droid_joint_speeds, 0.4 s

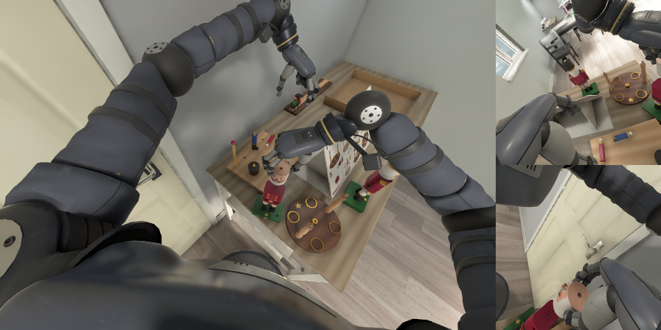R joints 61 31 -57 115 102 -76 -36, 370 7 319, -6 17 -98, -36 92 18, 41, tips 17 17 124, 24 73 125, 7 74 125, -10 43 56, -22 41 51. L joints 95 11 -83 45 122 -86 -64, 618 22 377, -6 2 -100, 17 98 1, 79, tips 15 0 124, 24 -94 125, 6 -94 125, -10 -41 66, -22 -39 60. Torso joints 796. Base. Head 17 56. Camera 118 21 695, 53 16 -83, 29 -96 0

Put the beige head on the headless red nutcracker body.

[-0.02, 0.01, -0.05, 0.04, -0.11, 0.02, -0.01, 0.73, 0.000, 0.000, 0.000, 0.000, 0.000, 0.000, 0.000, 0.000, 0.000, 0.000, 0.000, 0.000, 0.000, 0.000, 0.000, 0.00, 0.00, 0.00, 0.00, 0.00, 0.00, 0.00, 0.18, 0.000, 0.000, 0.000, 0.000, 0.000, 0.000, 0.000, 0.000, 0.000, 0.000, 0.000, 0.000, 0.000, 0.000, 0.000, 0.000, 0.000, 0.000, 0.000, 0.00, 0.00]
